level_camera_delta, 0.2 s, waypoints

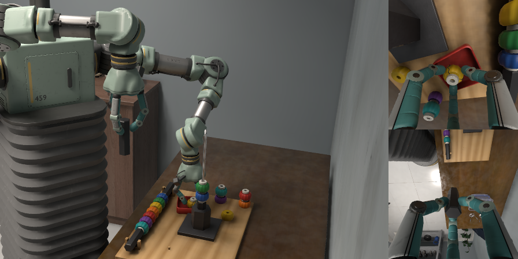R -150 461 1130, 0 100 0, 67 0 -75, 21, tips 0 -19 146, 17 9 146, -16 8 147. L 35 880 1507, 9 100 -1, -100 9 3, 38, tips 0 26 146, 23 -13 146, -25 -14 146. Base. Camera 925, 2 38 93, 100 -5 0

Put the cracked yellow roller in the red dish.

R500500500500500500484t500510495i491494495m509491494 L500501500500500500502t500501499i502499500m498499500 B500500500
